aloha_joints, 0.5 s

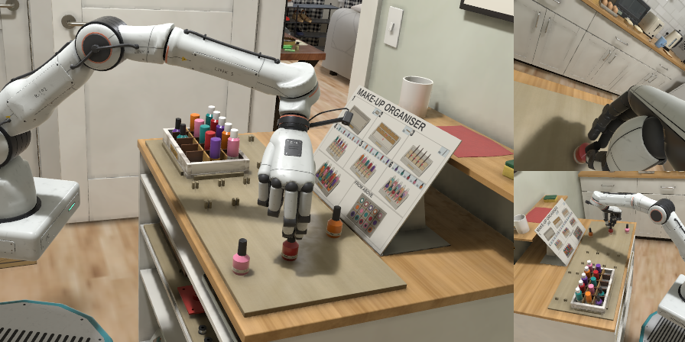R joints 2 40 61 -66 95 67, 751 -158 88, 0 0 -100, 0 -100 0, 13, tips 21 49 177, 34 84 178, 9 83 178, -14 57 94, -30 55 85. Torso joints 361. Camera 702 -1221 668, -3 92 -40, 99 7 8
[0.038, 0.703, 1.073, -1.153, 1.654, 1.167, 0.10, 0.021, 0.049, 0.177, 0.034, 0.084, 0.178, 0.009, 0.083, 0.178, -0.014, 0.057, 0.094, -0.030, 0.055, 0.085, 0.361]

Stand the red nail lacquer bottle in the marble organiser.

[0.037, 0.705, 1.089, -1.148, 1.635, 1.188, 0.00, 0.021, 0.057, 0.175, 0.033, 0.079, 0.177, 0.008, 0.076, 0.176, -0.014, 0.058, 0.092, -0.029, 0.055, 0.083, 0.361]
